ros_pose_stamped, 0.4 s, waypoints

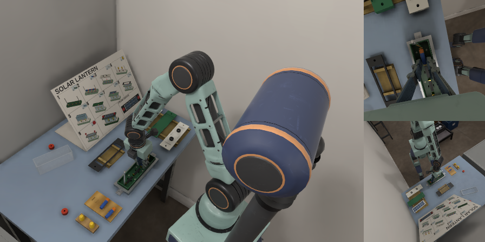R 419 -17 37, 4 -21 -98, -98 -21 1, 18. Base. Camera -92 490 1025, 41 -59 -70, -72 -68 15
pose: {position: {x: 0.4186, y: -0.0172, z: 0.0370}, orientation: {x: 0.774, y: -0.624, z: 0.083, w: 0.072}}
gripper: {position: 0.0179}
base: {forward: 0.0000, left: 0.0000, turn_left: 0.000}

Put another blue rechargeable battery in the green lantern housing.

pose: {position: {x: 0.4153, y: -0.0027, z: 0.1011}, orientation: {x: 0.777, y: -0.621, z: 0.080, w: 0.069}}
